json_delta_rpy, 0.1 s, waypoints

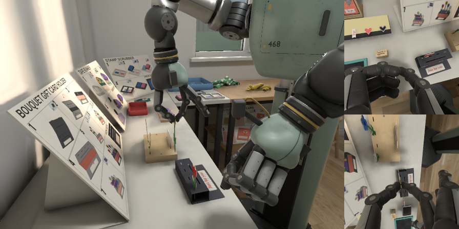R 456 -156 164, -13 5 -99, -88 46 14, 0, tips 0 -10 144, 23 85 142, 0 4 146, -23 84 143. L 526 66 119, 40 -43 -81, -73 -69 0, 0, tips 0 0 145, 23 -11 108, 0 -12 108, -23 -11 108. Base. Camera 788 216 355, -61 -71 -35, -75 66 -1

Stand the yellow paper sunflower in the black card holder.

{"right": {"position": {"x": 31.4, "y": 82.4, "z": -6.6}, "rotation": {"roll": 0.6, "pitch": -0.7, "yaw": -3.1}, "thumb": {"thumb_x": 0.0, "thumb_y": 8.3, "thumb_z": -3.5}, "index": {"index_x": 0.0, "index_y": -0.1, "index_z": 0.1}, "middle": {"middle_x": 0.0, "middle_y": -13.1, "middle_z": -6.7}, "ring": {"ring_x": 0.0, "ring_y": -5.9, "ring_z": 2.8}}, "left": {"position": {"x": 0.1, "y": -0.2, "z": -0.1}, "rotation": {"roll": -0.1, "pitch": 0.0, "yaw": 0.0}, "thumb": {"thumb_x": 0.0, "thumb_y": 0.2, "thumb_z": 0.9}, "index": {"index_x": 0.0, "index_y": -0.1, "index_z": 0.1}, "middle": {"middle_x": 0.0, "middle_y": -0.8, "middle_z": 0.7}, "ring": {"ring_x": 0.0, "ring_y": -0.1, "ring_z": 0.2}}, "base": {"forward": 0.4, "left": 0.0, "turn_left": 0.0}}
